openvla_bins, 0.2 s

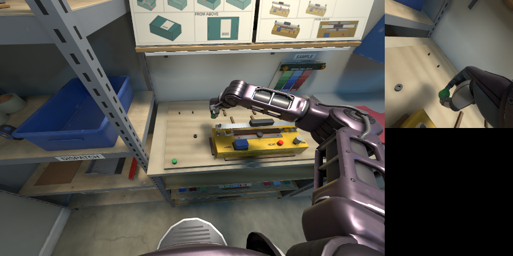R 99 -63 599, 0 65 76, -32 -72 62, 8, tips 13 25 104, 14 53 106, 5 38 53, -9 35 47, -18 35 43. Base. Camera 544, 0 -66 -75

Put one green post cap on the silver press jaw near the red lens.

163 126 119 128 128 128 0 128 128 128 128 128 128 128 128 128 128 128 128 128 128 128 128 128 128
